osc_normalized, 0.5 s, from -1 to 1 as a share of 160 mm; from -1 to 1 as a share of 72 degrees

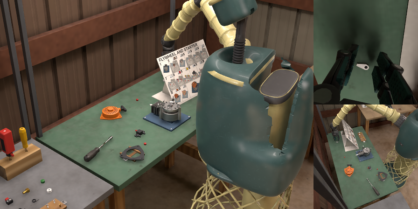R 745 -656 44, -1 0 -100, -86 51 1, 38. Base. Camera -496 1527 1279, 45 -74 -50, -85 -52 0

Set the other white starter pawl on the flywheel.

[0.017, 0.036, -0.052, -0.002, -0.002, -0.010, 0.32, 0.000, 0.000, 0.000]
